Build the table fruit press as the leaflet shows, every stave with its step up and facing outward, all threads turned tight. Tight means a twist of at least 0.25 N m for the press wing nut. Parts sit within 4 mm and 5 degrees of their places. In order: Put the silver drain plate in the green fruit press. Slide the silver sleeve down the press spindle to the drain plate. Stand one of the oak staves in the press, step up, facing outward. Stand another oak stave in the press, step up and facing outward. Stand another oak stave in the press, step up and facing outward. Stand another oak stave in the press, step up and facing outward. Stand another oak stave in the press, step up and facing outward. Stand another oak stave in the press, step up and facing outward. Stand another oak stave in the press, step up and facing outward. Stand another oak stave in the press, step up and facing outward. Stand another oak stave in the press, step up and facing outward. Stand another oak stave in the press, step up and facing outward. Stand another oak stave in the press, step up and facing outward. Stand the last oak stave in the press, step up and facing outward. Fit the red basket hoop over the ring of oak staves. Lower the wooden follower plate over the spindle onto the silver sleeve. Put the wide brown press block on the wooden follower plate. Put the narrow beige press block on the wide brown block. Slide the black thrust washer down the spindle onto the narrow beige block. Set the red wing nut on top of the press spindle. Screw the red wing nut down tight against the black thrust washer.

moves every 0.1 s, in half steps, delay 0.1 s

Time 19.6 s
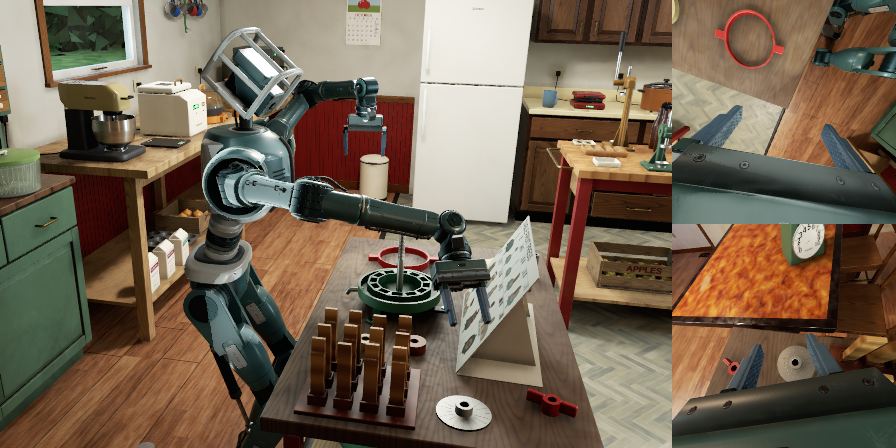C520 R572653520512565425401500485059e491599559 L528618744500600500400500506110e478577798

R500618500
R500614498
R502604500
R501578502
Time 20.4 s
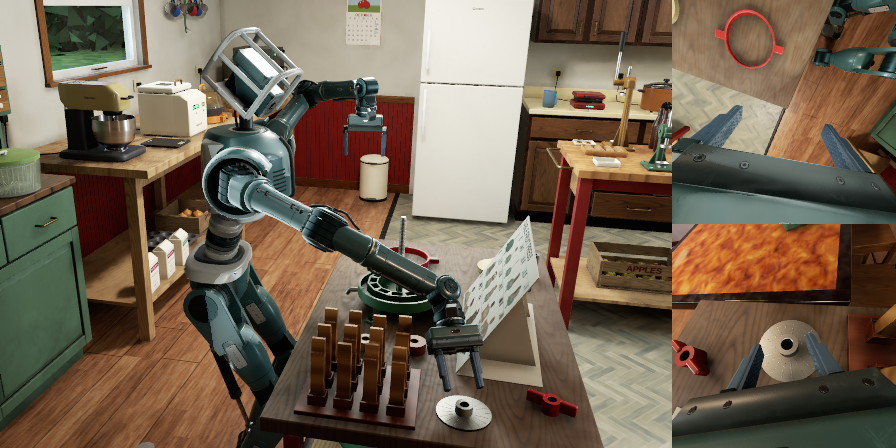C520 R571689521512565425401500485059e498618566 L528618744500600500400500506110e478577798

hold
hold
R498504500
R499512498
R498522491
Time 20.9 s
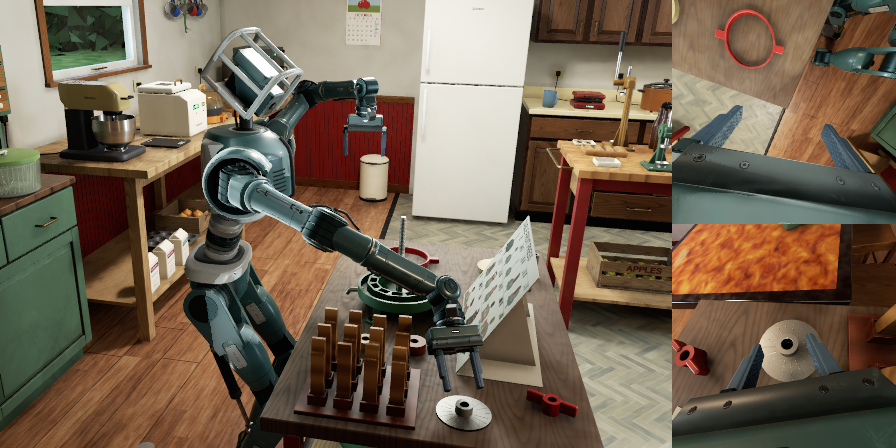C520 R571689521512566425401500485059e498618566 L528618744500600500400500506110e478577798

R500530485
R502530482
R502524482
R503516488
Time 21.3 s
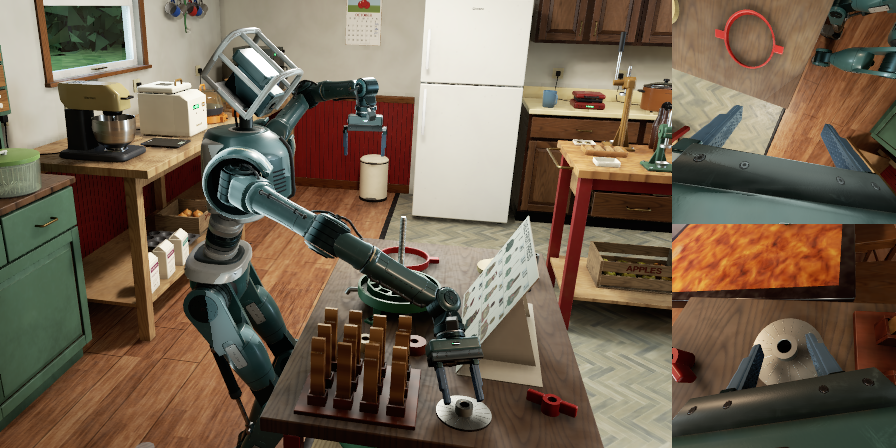C520 R571695517511566425401500485059e499622568 L528618744500600500400500506110e478577798

R501510494500500500460
R500504498500500500460
R500502500500500500460
R500500500500500500460
